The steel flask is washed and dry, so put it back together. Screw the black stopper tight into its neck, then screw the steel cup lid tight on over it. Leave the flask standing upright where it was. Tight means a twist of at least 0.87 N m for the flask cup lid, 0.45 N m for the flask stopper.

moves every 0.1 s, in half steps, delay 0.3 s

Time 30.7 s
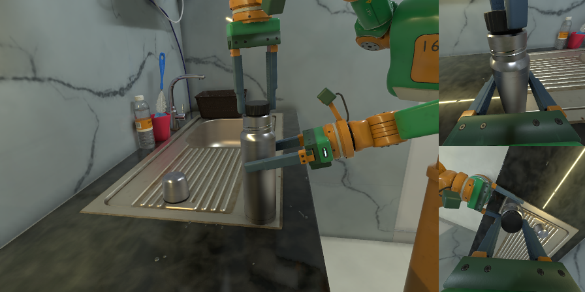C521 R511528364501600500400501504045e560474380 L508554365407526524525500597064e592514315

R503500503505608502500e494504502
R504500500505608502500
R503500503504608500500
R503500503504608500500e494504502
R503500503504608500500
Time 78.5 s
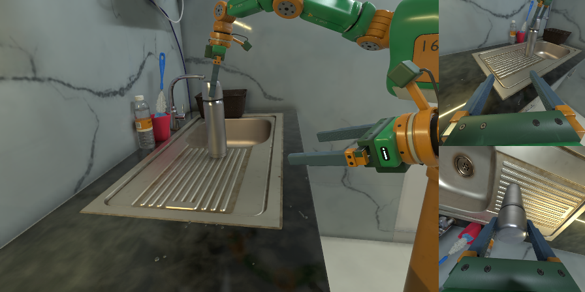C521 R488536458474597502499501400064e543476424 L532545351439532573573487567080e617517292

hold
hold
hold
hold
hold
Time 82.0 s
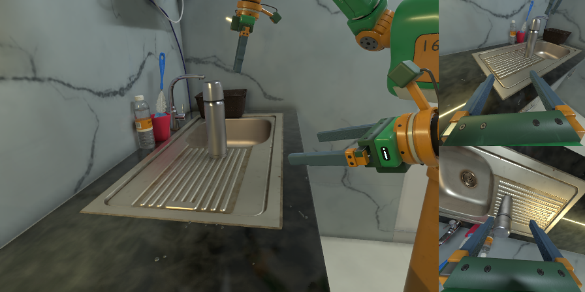C521 R509518451475597501499501400080e555460409 L532545351439532573573487567080e616517292

done
